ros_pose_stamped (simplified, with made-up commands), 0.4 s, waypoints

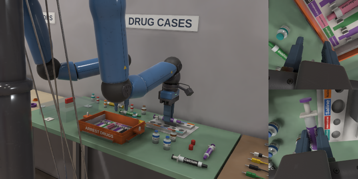R 449 -244 78, 1 -1 -100, 99 13 0, 17. L 424 -4 74, 0 0 -100, -78 63 0, 38. Base. Camera -490 -747 449, 78 58 -23, 60 -80 5
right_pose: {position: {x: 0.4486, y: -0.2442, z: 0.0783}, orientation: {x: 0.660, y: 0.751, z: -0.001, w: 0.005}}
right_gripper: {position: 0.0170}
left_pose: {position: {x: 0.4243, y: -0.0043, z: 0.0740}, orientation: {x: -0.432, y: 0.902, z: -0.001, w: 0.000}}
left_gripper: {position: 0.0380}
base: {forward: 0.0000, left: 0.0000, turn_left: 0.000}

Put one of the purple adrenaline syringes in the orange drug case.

right_pose: {position: {x: 0.3936, y: -0.1591, z: 0.0777}, orientation: {x: 0.365, y: 0.931, z: 0.002, w: 0.001}}
right_gripper: {position: 0.0108}
left_pose: {position: {x: 0.4709, y: 0.0045, z: 0.0740}, orientation: {x: -0.585, y: 0.811, z: -0.003, w: 0.000}}
